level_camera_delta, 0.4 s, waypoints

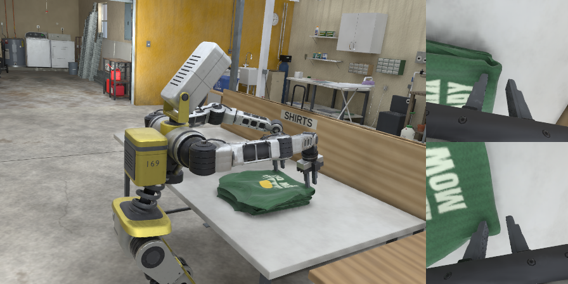R 474 574 1506, 22 97 13, 84 -26 48, 30. L 366 576 1690, 22 97 13, 84 -25 48, 31. Base. Camera 1465, 2 27 96, 100 -8 0

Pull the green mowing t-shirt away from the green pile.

R484441488502498496500 L482440492501499495500 B500500500
